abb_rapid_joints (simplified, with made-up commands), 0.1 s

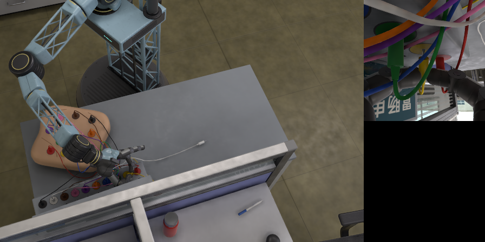R joints -1 103 97 82 -69 62 -134, 539 667 127, -42 60 -68, -86 -51 8, 5, tips 0 -16 158, 30 115 164, 0 13 161, -30 115 165. Torso joints 547. Base. Camera 952 1186 1811, -39 -28 -88, -67 74 6
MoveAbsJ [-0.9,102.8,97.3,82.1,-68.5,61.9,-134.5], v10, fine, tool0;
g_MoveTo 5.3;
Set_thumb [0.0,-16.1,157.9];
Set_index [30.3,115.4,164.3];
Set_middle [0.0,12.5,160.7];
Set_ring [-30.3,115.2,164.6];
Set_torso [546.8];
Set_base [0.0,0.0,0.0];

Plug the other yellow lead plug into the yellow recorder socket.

MoveAbsJ [-0.1,102.6,97.3,82.5,-68.2,62.3,-134.8], v40, fine, tool0;
g_MoveTo 0.0;
Set_thumb [0.0,-12.9,156.6];
Set_index [30.3,113.3,165.3];
Set_middle [0.0,7.1,158.2];
Set_ring [-30.3,114.2,165.6];
